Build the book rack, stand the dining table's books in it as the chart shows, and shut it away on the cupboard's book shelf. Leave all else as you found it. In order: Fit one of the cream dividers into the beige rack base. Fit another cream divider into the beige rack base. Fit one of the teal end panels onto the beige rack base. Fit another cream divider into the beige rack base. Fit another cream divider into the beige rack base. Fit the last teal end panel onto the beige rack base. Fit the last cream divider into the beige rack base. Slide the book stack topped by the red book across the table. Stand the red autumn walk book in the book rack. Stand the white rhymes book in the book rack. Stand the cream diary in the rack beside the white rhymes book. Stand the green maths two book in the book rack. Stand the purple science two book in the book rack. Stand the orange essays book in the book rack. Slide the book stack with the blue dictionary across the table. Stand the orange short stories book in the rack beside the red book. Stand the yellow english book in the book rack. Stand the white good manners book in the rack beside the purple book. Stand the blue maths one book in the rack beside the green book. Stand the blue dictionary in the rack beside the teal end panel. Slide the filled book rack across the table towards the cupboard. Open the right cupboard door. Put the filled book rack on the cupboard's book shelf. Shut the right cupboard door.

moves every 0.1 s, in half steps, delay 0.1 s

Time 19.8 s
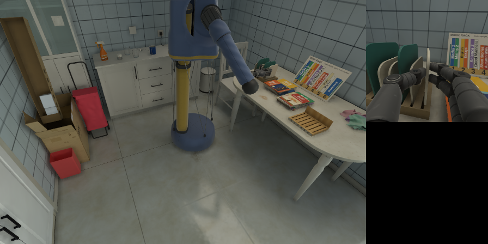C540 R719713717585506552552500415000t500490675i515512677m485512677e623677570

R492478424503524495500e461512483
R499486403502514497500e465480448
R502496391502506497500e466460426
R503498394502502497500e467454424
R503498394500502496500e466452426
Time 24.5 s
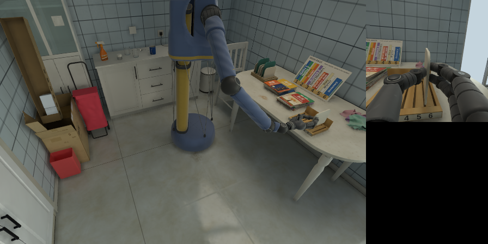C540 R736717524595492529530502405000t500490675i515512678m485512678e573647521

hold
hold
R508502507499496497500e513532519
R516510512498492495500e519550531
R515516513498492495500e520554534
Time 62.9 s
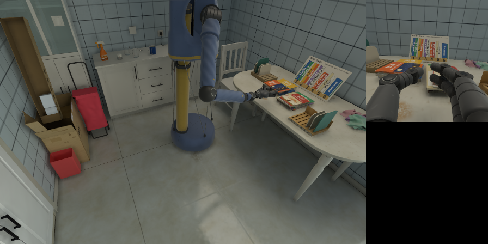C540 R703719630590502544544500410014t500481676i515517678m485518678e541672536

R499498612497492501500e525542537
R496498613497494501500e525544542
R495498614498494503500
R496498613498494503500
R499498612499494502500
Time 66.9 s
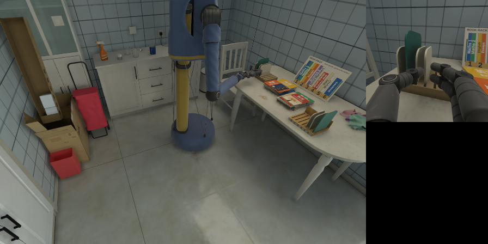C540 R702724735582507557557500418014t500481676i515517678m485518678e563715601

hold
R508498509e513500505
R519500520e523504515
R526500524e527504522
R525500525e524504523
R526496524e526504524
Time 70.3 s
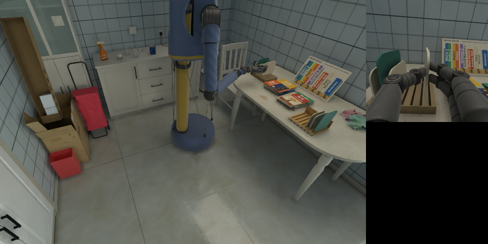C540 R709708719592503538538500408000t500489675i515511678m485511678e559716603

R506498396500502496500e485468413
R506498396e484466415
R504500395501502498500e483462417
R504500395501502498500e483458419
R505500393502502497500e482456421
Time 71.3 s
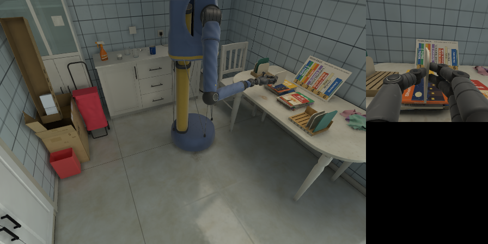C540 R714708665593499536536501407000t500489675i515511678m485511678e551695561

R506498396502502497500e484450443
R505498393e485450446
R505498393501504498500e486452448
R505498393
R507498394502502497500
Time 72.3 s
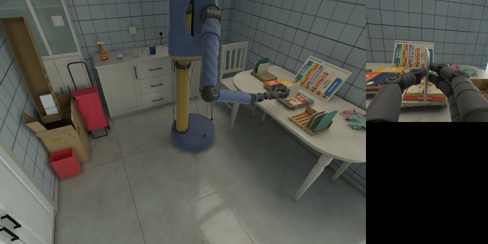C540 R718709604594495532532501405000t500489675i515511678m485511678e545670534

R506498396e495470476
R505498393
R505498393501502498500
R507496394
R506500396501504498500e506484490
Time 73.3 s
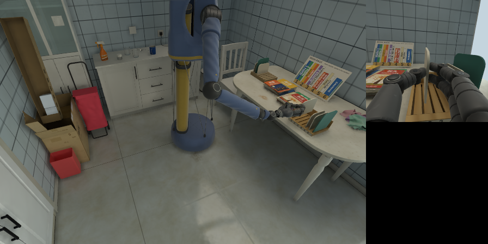C540 R725713550595492530530501405000t500489675i515511678m485511678e547660527

R518514453e529514510
R512510466500502500500e524510507
R508504477
R504502489
R502498497
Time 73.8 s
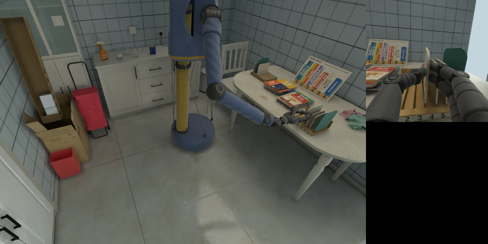C540 R730717538595492530530501405000t500489675i515511678m485511678e552663528

hold
hold
hold
Rt500517492i500481490
hold
R497494501
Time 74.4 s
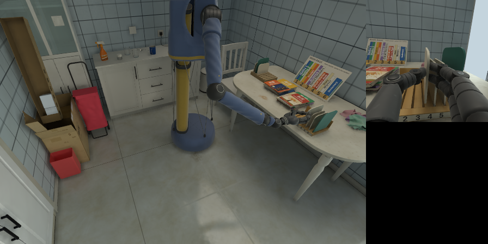C540 R730718538595492529530501404000t500489675i515511678m485511678e553663529

hold
hold
hold
R506504510501494498500
R512514516500488496500
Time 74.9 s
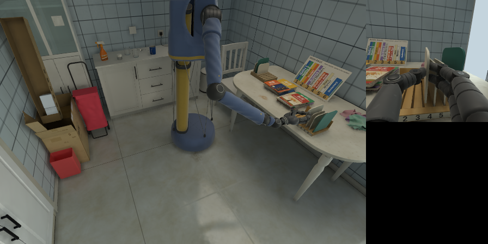C540 R730718538595492530530501405000t500489675i515511678m485511678e553663528

R509520512500490496500
R503520504500496500500
R494516499498500503500
R491510500497500505500
R495506502495500509500
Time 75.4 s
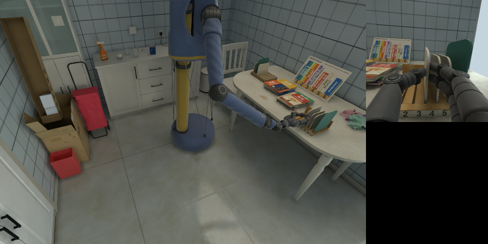C540 R731723539593492535535501406000t500489675i515511678m485511678e557666531

R501500503496500511500
R503498504
R501496503498500503500
hold
R497494501
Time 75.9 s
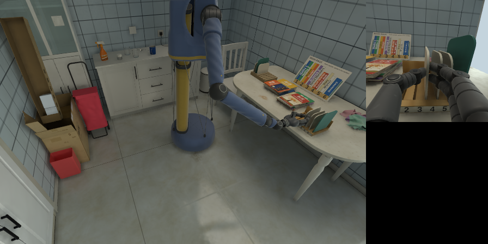C540 R732725539594498535535501406000t500489675i515511678m485512678e557663528

hold
hold
Rt500508496i500490496m500491496
R497496501t500501500i500499500m500499500
Rt500499500i500502500m500502500
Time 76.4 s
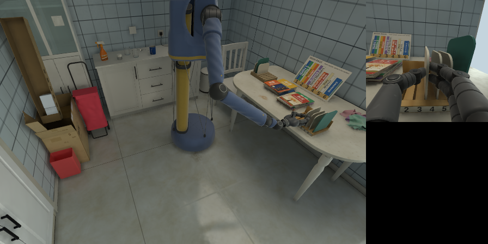C540 R732725539594498535535501406001t500488676i515511678m485512678e557662528

Rt500498500i500503500m500503500
Rt500497499i500503499m500503499
Rt500497500i500503500m500503500
Rt500497500i500503500m500503500
Rt500497500
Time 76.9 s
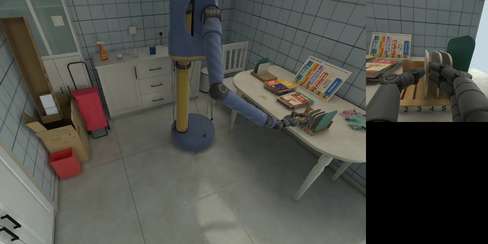C540 R732725539594498535535501406009t500484676i515516678m485516678e557662528

Rt500498501
Rt500498501i500501500
R483496497
R459496488
R438492500e459480486
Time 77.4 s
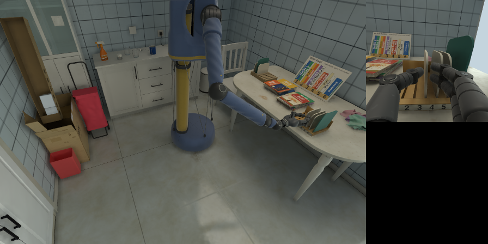C540 R730725539594499535535501406014t500481677i515517678m485517678e556662528

R435488534e455478486
R439484571
R448484592
R451482599
R453482600e469494498
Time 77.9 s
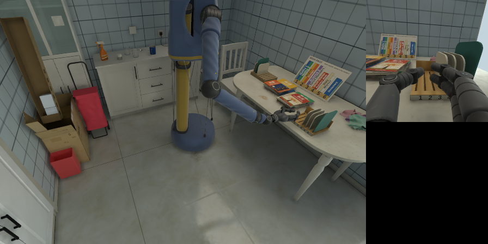C540 R714722552594499535535501406014t500481677i515518678m485517678e543656524

R456484602e475494500
R462486605
R470488607500496500500
R478494609500494500500
R488494610498494499500e504524514
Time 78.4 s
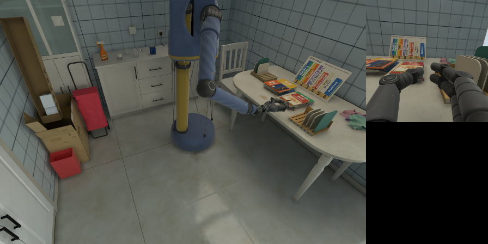C540 R705719576594499535535501406014t500481677i515518678m485517678e536655524

R493496613499494502500
R496496613499494502500
R494498612499492502500
R494498612e513536526
R495496610499494502500e515538527
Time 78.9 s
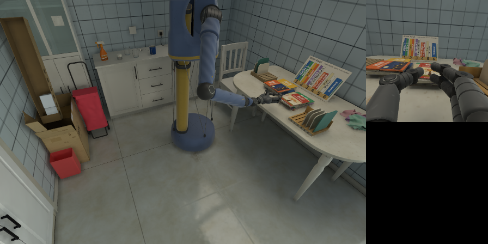C540 R702719608592500540540500408014t500481677i515518678m485517678e537664530

R494500612499494502500e516542529
R495498610497492501500
R495498610
R495498610499494502500
R494498612499494502500
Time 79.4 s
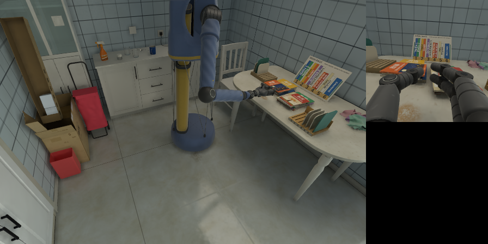C540 R702719634590501544544500410014t500481677i515518678m485517678e541675539

R494496612499494502500e523540541
R496498613499494502500
R495500610498492503500
R494498612
R495496610499494502500
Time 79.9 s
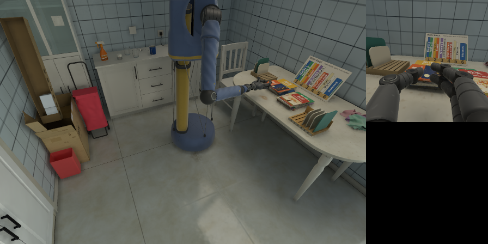C540 R700719666587504548548500413014t500481677i515518678m485517678e545688552

R494498612499494502500e527544554
R495498610499494502500e530540553
R495498610499494502500
R496498613499494502500
R494498612499494502500
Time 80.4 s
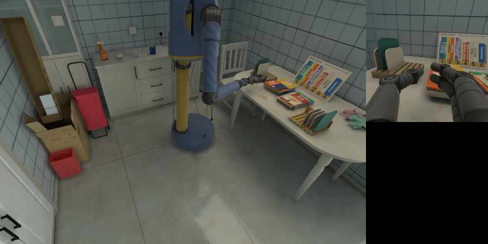C540 R699719692585505552552500415014t500481677i515518678m485517678e551701569

R494498612499494502500e528534564
R495498610499494502500
R498502609496494503500
R497506604
R498510593e522526567
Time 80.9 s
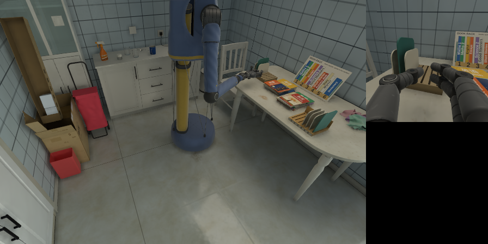C540 R698720723583507556556499417014t500481677i515518678m485517678e557711589

R499514580500498500500e518520558
R500514564e514514549
R500512548e508512539
R499508534e506508526
R499504522
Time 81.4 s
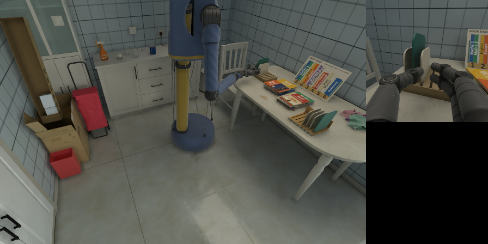C540 R698723741582507557557499418014t500481677i515518678m485517678e561717604

R498502512
R499500506
hold
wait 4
R499500502
hold
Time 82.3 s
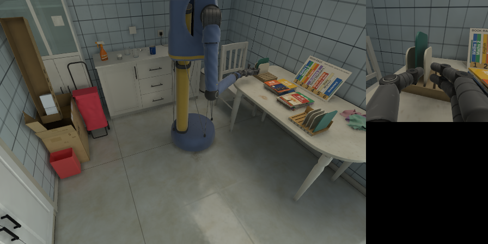C540 R698724743582507557557499418014t500481677i515518678m485517678e561717607

hold
hold
R508498511
R518500521500502500500
R526500526
R526500526
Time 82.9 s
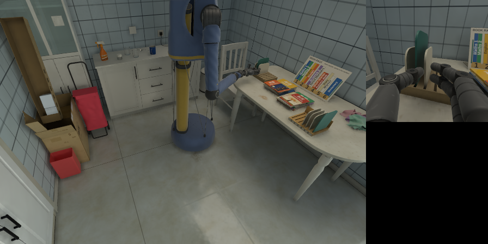C540 R701725746582507556556500417014t500481677i515518678m485517678e563718610

R525500525502502501500
R519500522
R513500514
R505498507
hold
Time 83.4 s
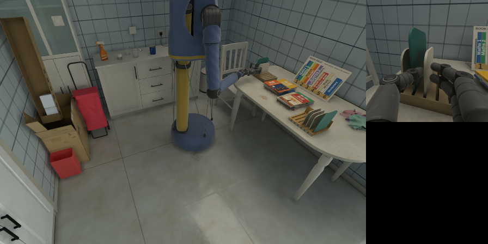C540 R707725750583507556556501417013t500482676i515518678m485517678e567719617

Rt500503500i500496500m500496500
Rt500505500i500495500m500495500
Ri500495500m500495500
Rt500505500i500495500m500495500
Rt500499500i500495500m500498500
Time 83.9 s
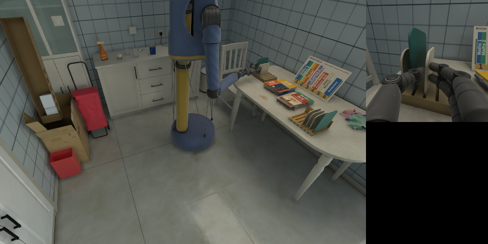C540 R707725751583507556556501417005t500486677i515513678m485513678e567719617

Rt500504498i500497498m500497498
Rt500513494i500492496m500491496
Rt500521490i500487493m500486493
Rt500521489i500485493m500484493
Rt500520490i500484493
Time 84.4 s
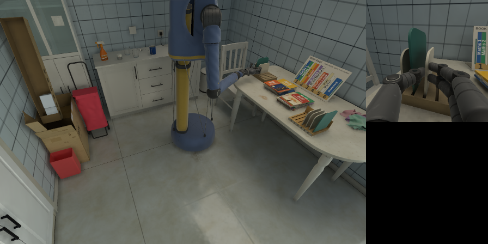C540 R707725750583507555555501417001t500488676i515511677m485511677e567719617

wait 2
R497470501e510496490
R497444501
R496432491498506499500
R494440483499514497500
R490450469501524494500
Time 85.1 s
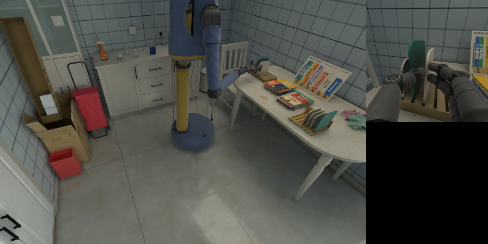C540 R707718750583507555555500417001t500488676i515511678m485511677e567719617

R489462450502532492500e446512539
R493478427503524495500e454504500
R500488406503514495500e470492451
R506496391e481484420
R505498390e484480411
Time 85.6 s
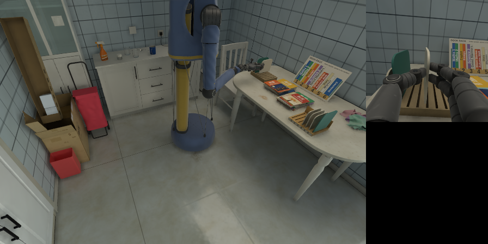C540 R706708733593503538538500407000t500489675i515512678m485511678e557720617

R505500393501502498500e486476407
R504498395502502497500e487472410
R504498395e487468410
R505498393500502496500e486466412
R507498394e486462414
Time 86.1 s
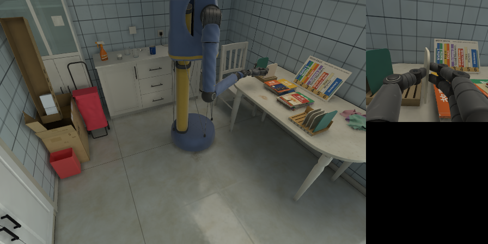C540 R707708707593502536536500407000t500489675i515512678m485511678e553713593

R507500394501502498500e484460418
R505498393501502498500t500518492i500483492m500484493e483458419
R504498395502502497500e485456420
R505498393e486454423
R505498393501502498500e484452427
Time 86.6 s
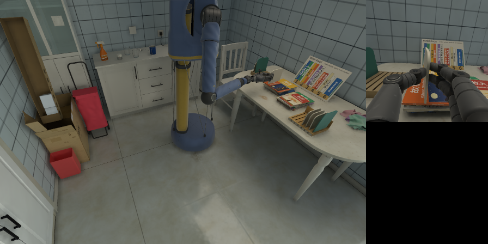C540 R710708676594499535535501406000t500489675i515512678m485512678e550703571

R505498393501502498500e484450431
R504500395501502498500e485450437
R505500393500502496500e486450439
R507498394e487450442
R505498393501502498500e488450445
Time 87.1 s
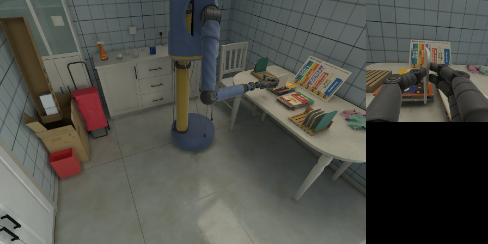C540 R712709647594497534534501406000t500489675i515512678m485512678e546689553

R505498393501504498500e487450449
R505498393e487452454
R507496394501502498500e490454457
R505500393501502498500e490456460
R504498395502502497500e492458466
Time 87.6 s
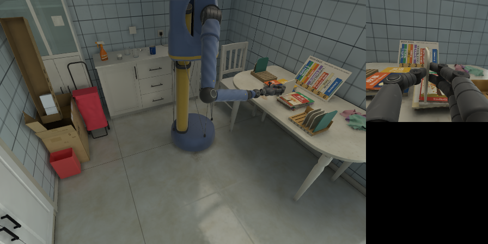C540 R714709618594496533533501405000t500489675i515512678m485512678e543676539

R504496395e493460468
R506498396501502498500e495464472
R505498393499504497500e496468475
R505498393e497472480
R505496393501502498500e498474483
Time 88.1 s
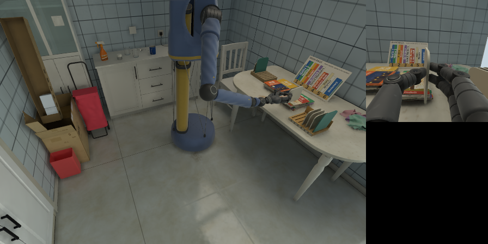C540 R717710590595494531532502405000t500489675i515512678m485512678e541665530

R506498396502502497500e503480486
R511504398
R518512407
R522516416
R525518427500502500500t500517492i500482491m500483492
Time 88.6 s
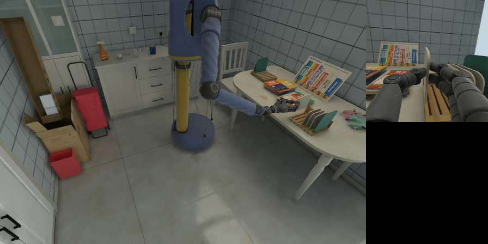C540 R720711562595492531531502405000t500489675i515512678m485512678e542660527

R522518441
R519516454e525514509
R513512468e522510506
R510506478e518508505
R504500489
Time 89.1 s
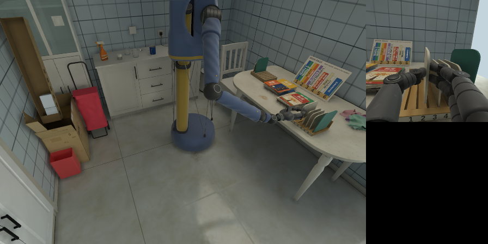C540 R726717547595492530531502405000t500489675i515512678m485512678e548663528

R501498494500502500500
hold
hold
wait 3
R499494502
hold
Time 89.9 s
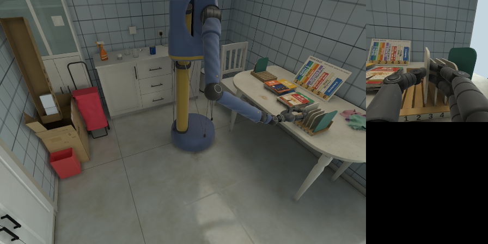C540 R727718545595493530530502405000t500489675i515512678m485512678e549663529

hold
R496494503
hold
R500498504
R507508508499496497500
R513516514498492495500
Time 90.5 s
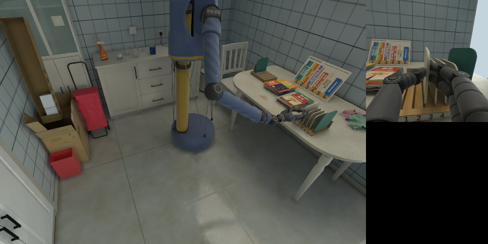C540 R727717545595493530530502405000t500489675i515512678m485512678e549663529

R510520510498492495500
R503520506
R496516500499500502500
R491514500497500505500
R493508501495500509500
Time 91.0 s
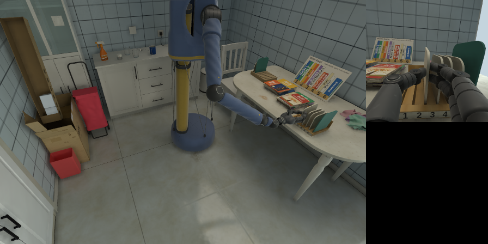C540 R729723547594491534534501406000t500489675i515512678m485512678e553667532

R501502503496500511500
hold
R501496503498500503500
hold
hold
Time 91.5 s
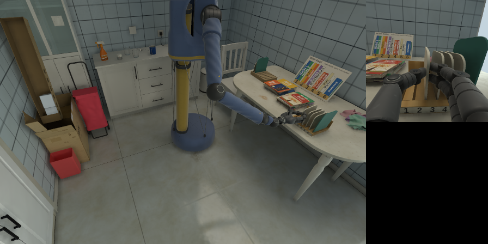C540 R729725547594498534534500406000t500489675i515512678m485512678e553664529

R496496503t500512494i500486493m500487494
Rt500504498i500495498m500495498
Rt500499500i500501500m500501500
R497496501t500498500i500502500m500502500
Rt500497500i500503500m500503500
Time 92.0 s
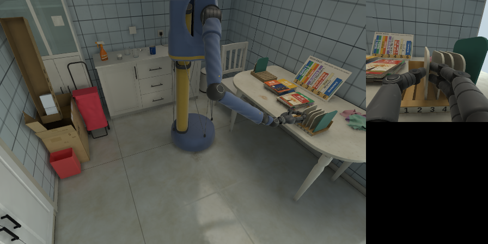C540 R729725547594498534534500406003t500487676i515513678m485513678e553664529

Rt500497500i500504500m500504500
Ri500503500m500503500
Rt500497500i500502500m500502500
Ri500501500
Rt500498501i500501500m500501500
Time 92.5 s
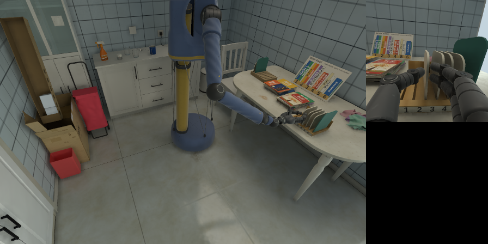C540 R729725547594498534534500406011t500483676i515517678m485517678e553664529

R493496501
R470496492
R447494488e468480487
R437488515e459474484
R438482552t500499500
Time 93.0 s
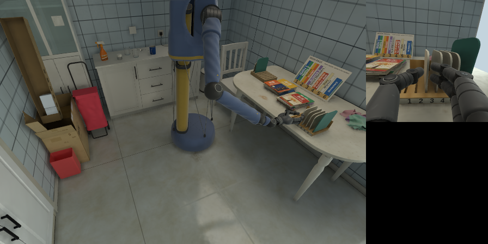C540 R721724545594498534534500406014t500481677i515518678m485518678e548661527

R441480584
R448478597
R454480602e469494501
R460482604
R468486606500496500500
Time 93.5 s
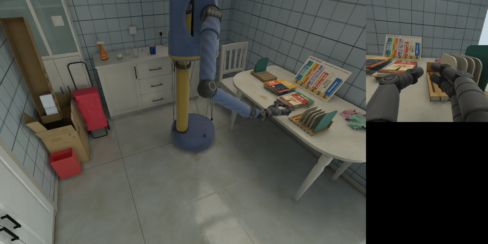C540 R708720567594498533533500406015t500481677i515518678m485518678e537656525

R476490608
R486492609500494500500e502522513
R490496611499494502500
R494496612497494501500
R493498613499494502500
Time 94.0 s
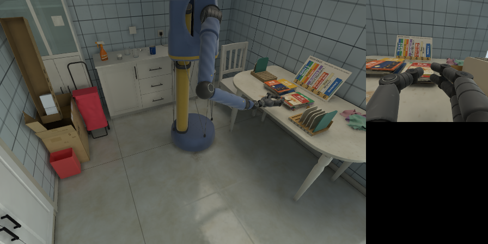C540 R703719595593500536536500407015t500481677i515518678m485518678e535660528

R492498612499494502500e511536525
R493498611499494502500
R494498612499492502500
R493500611
R493496611499494502500e514542536
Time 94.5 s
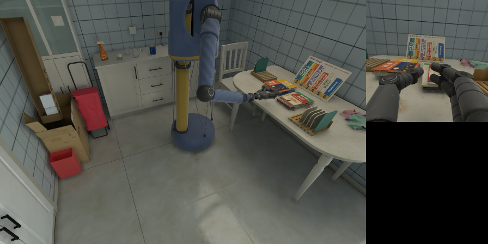C540 R701719625591501541541500409015t500481677i515518678m485518678e537671536

R492498612499494502500e519540536
R494498612499494502500
R494498609499494502500
R493498611499494502500
R493496611499494502500e521546549
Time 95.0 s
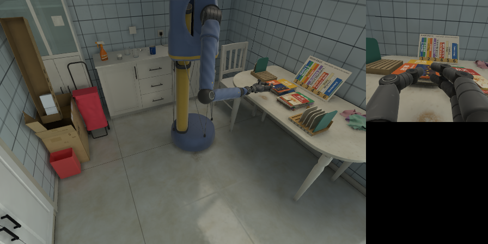C540 R699719654589503545545500410015t500481677i515518678m485518678e541684548

R492498612499494502500e523544549
R493498613499494502500e522544554
R494498612499494502500e522544558
R493500611499494502500e521542560
R494498609499494502500e520540562
